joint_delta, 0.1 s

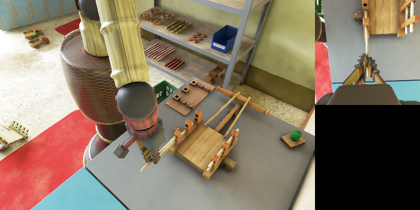R joints 18 16 39 86 13 44 -129, 559 -128 97, -3 17 -99, 98 20 0, 6. Torso joints 256. Base. Camera 856 -344 689, -56 43 -71, 61 79 0

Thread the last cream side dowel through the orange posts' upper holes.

R485490505512505492510494 B500500500
